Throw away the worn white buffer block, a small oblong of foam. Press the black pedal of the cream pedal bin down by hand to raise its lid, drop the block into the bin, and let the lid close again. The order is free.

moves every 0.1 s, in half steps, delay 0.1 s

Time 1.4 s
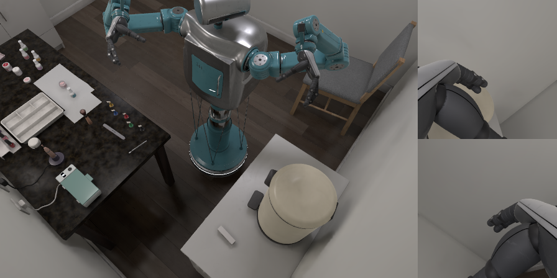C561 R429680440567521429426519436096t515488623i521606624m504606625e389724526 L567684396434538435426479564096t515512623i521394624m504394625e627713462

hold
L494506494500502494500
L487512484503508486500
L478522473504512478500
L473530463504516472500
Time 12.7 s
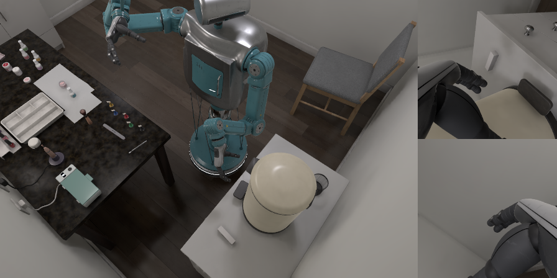C561 R429680440567521429426519436096t515488623i521606624m504606625e389724526 L523800379571568480545478586096t516512623i521394624m504394626e552802439

L468442418497520508500e456466450
L471454411496520511500e467468456
L475466406495520513500e476468459
L478474403493522514500
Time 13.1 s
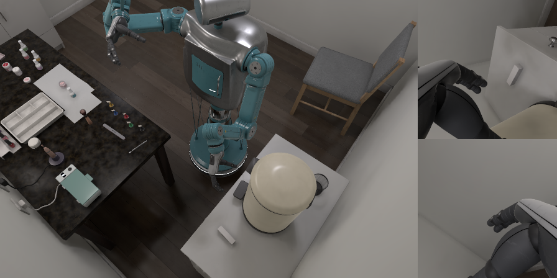C561 R429681440567521429426519436096t515488623i521606624m504606625e389724526 L516789361564571471558481580096t516512623i521394624m504394626e541796430

L483482400491522518500
L487492406491520520500
L491500418489516517500
L495504437491512514500
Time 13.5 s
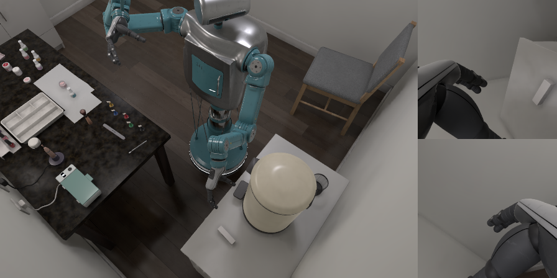C561 R429680440567521429426519436096t515488623i521606624m504606625e389724526 L512786341550576459570492571096t516512623i521394624m504394626e539790422

L499506455494508511500
L499504472495506507500
L500502487
hold
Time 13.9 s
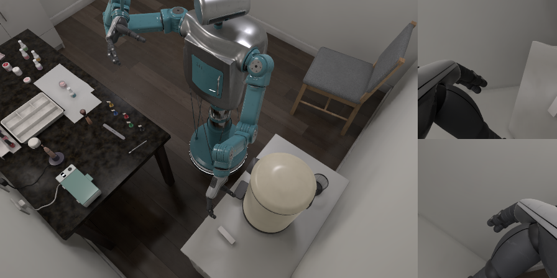C561 R429680440567521429426519436096t515488623i521606624m504606625e389724526 L511786333543577453574499568096t516512623i521394624m504394626e541788419

hold
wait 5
R500502500 L500502500
R500510500e497508501 L498510499e503508499
R499522497e497518501 L498522499e506522496
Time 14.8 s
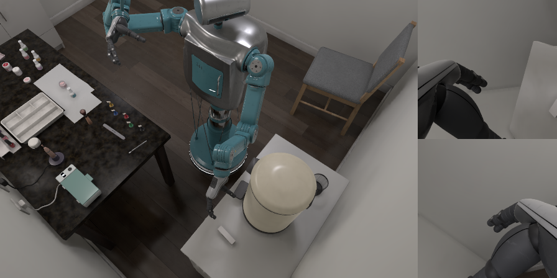C561 R429681440567521429426519436096t515488623i521606624m504606625e389724526 L512786333543577453574500567096t516512623i521394624m504394626e541788419

R497536497e494532498 L500536500e507536492
R497546497e494542500 L501548498e509546493
R499556497e491550501 L501556498e510550495
R500554500e492548499 L500554500e508550496
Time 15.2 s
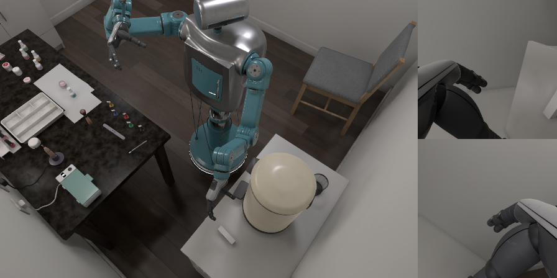C561 R429688439567521429426519436096t515488623i521606624m504606625e388731526 L511794332543577453574500567096t516512623i521394624m504394626e543795418

R500548500e492544497 L500548500e506546494
R498542499e493542495 L500544500e505544493
R500540500e494538494 L500540500e503544492
R500540500e494540494 L500542500e503544492
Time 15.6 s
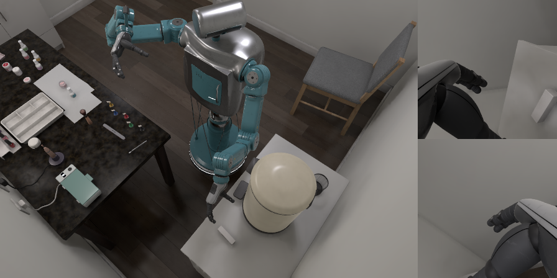C561 R429698439567521429426519436096t515488623i521606624m504606625e387740526 L511804332543577453574500567096t516512623i521394624m504394626e545805418

R500542500e493540495 L500542500e503544492
R500540500e494538494 L500540500e503544491
R500542500e492540493 L500542500e503546491
R500544500e492542493 L500544500e503546491
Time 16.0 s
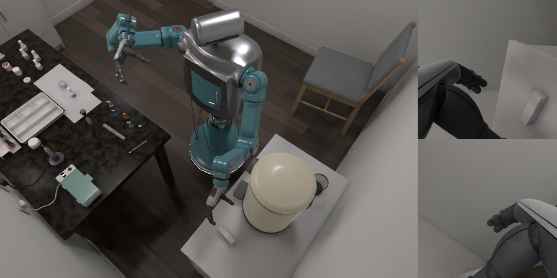C561 R429707439567521429426519436096t515488623i521606624m504606625e385749525 L511813332543577453574500567096t516512623i521394624m504394626e545814416

R500542500e492542493 L500544500e503546491
R500542500e492540493 L500542500e506546489
R502540501e490540492 L500538500e507544488
R503534503e493534489 L500532500e505542487
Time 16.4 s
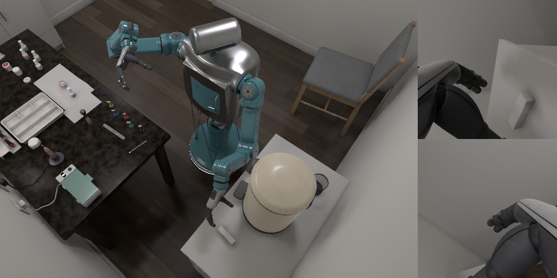C561 R429716439567521429426519436096t515488623i521606624m504606625e383758523 L511822332543577453574500567096t516512623i521394624m504394626e546824415

R503522503e495524490 L500520500e503532486
R503508503 L502508501e506514489
hold
hold
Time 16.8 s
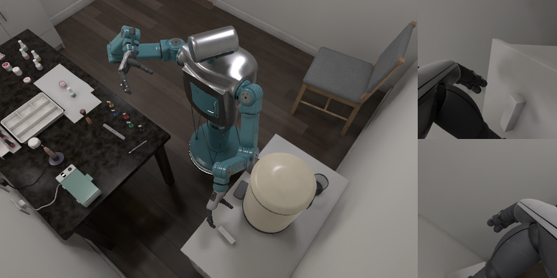C561 R429721439567521429426520436096t515488623i521606624m504606625e382763521 L511827332543577453574500567096t516512623i521394624m504394626e548831412

hold
hold
hold
hold
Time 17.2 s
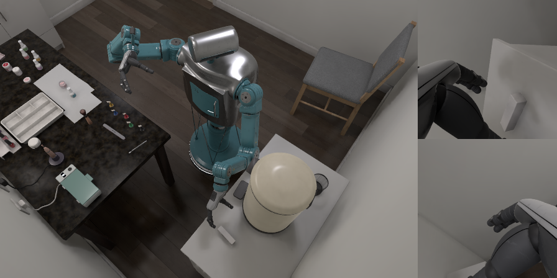C561 R429720440567521429426519436096t515488623i521606624m504606625e382763522 L511826332543577453574500567096t516512623i521394624m504394626e548830412

hold
hold
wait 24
L504506472t499492501i500507501m500503499
L510516442t499486501i500513501m500509499
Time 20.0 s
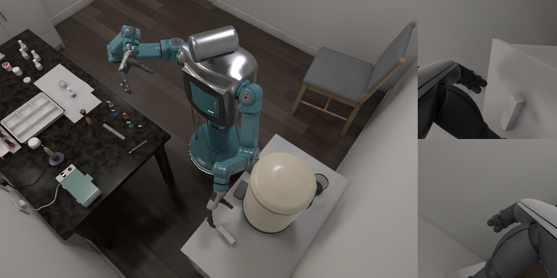C561 R429720440567521429426519436096t515488623i521606624m504606625e382763522 L511827332543577453574500567096t516512623i521394624m504394626e548830412

L517542423500498500500t500484501i500515501m500511500
L520564427t500487500i500513500m500513500
L517568447t500487500i500513500m500513500
L510560472t500487500i500512500m500512500
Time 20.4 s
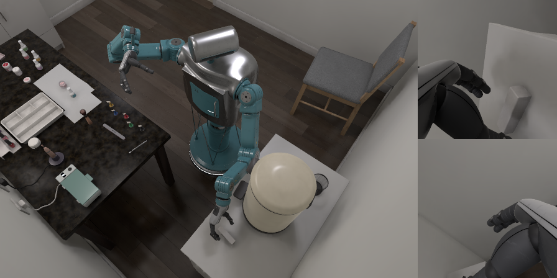C561 R429721440567521429426519436096t515488623i521606624m504606625e382763522 L515836318544577454573499568071t515495624i521411625m504407625e548827409

L506546489t500492500i500505500m500512500
L503530497t500495500i500505500m500506500
L500514500m500505500
L500506500m500501500
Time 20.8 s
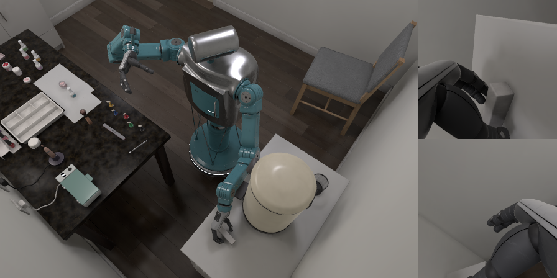C561 R429720440567521429426519436096t515488623i521606624m504606625e382763522 L516844315543577454573500568050t515485624i521420625m504419625e549829410

Lt501487498i500509499m500505499
Lt502475494i500517497m500509498
Lt502473493i500519496m500510498
Lt499504502i501500501m500502501
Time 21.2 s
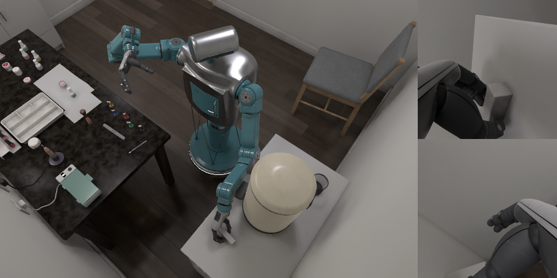C561 R429721440567521429426519436096t515488623i521606624m504606625e382763522 L516844315543577453573500568025t516469622i520432624m504426624e549829410

Li501495502m500502502
Lt500511503m500502502
Lm500504501
Lm500505500
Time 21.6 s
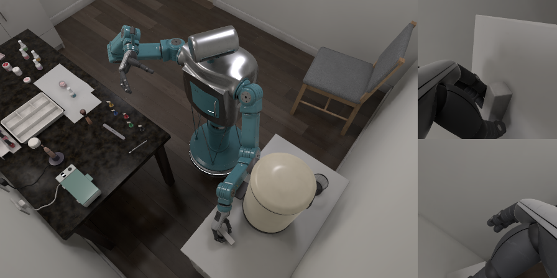C561 R429720440567521429426519436096t515488623i521606624m504606625e382763522 L516844315543577453573500568032t515477624i521430625m504430626e549829410

Lt500501500m500506500
Lm500506499
Lm500506500
Lm500506500
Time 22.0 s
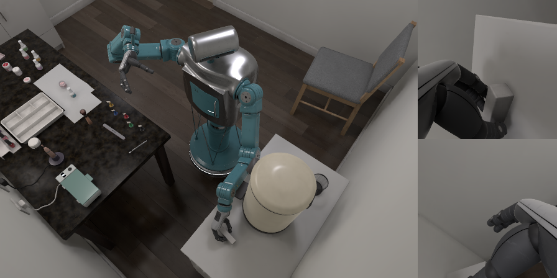C561 R429720440567521429426519436096t515488623i521606624m504606625e382763522 L516844315543577453573500568030t515478624i521430625m504436625e549829410

Lm500505500
Lm500506500
Lt500498500i501500500m500501499
Lt500491499i500504500m500501499
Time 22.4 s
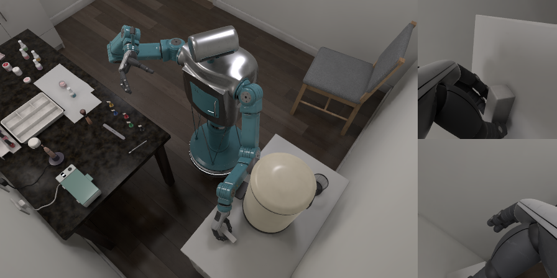C561 R429720440567521429426519436096t515488623i521606624m504606625e382763522 L516844315543577453573500568028t515479625i521430625m504442626e549829410

Lt501485497i500508498m500502498
Lt501483496i500510498m501505498
Lt501487497i500507498m501508497
L500492500t500490498i500503500m501511496
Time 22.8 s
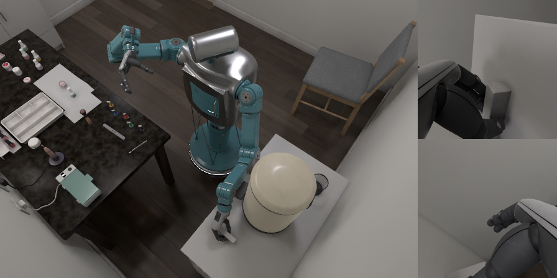C561 R429721440567521429426519436096t515488623i521606624m504606625e382763522 L516844315543577453573500568019t516472624i521437624m504439626e549829410

L498476499t500489498
L498450499t499491498
L500426500t499493498i500500499m500507497
L500418500
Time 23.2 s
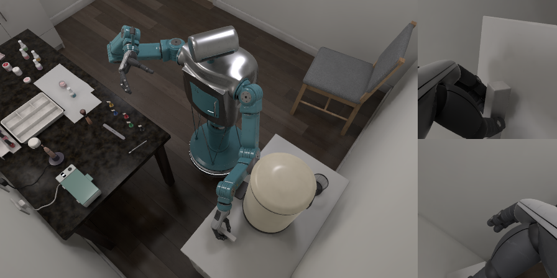C561 R429721440567521429426519436096t515488623i521606624m504606625e382763522 L516838315543577454573500568017t517471624i521438624m504442625e548827409

L500428500t498493498
L500452500t498492498i500502500m500509497
L500478500
hold
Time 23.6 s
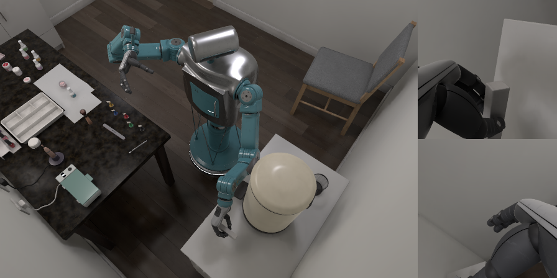C561 R429720440567521429426519436096t515488623i521606624m504606625e382763522 L516825315543577453573500568017t517471624i521437624m504442626e547822404

hold
hold
Rt505503501i500503499 L500500500
Rt534524501i501513494m500508499
Rt557554489i503522488m500522494
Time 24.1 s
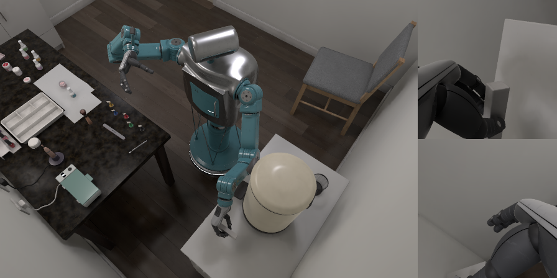C561 R429721440567521429426519436096t518490624i521607624m504606625e382763522 L516825315543577454573500568017t517472624i521438624m503443626e547822404

Rt554581469i505532477m500536485 Lt497491498i500501500
Rt518590453i504526479m500533483
Rt487569460i503516486m500522486
Rt477539477i501507493m500511491
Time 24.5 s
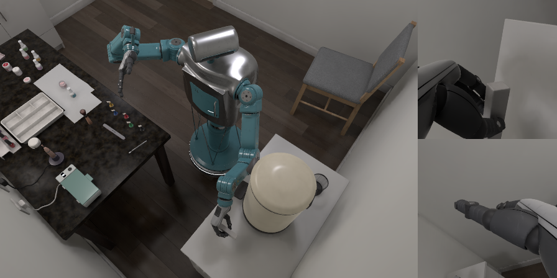C561 R429720440567521429426519436048t578578590i526637604m504644611e382763522 L516825315543577454573500568017t516472624i521438624m503443626e547822404

Rt488513491i501504495m500506494
Rt492505498i500503496m501505495
R505512498499496504500i500503496 L490494498496502499500
R514532490495490509500i500503496 L474482497490506492500
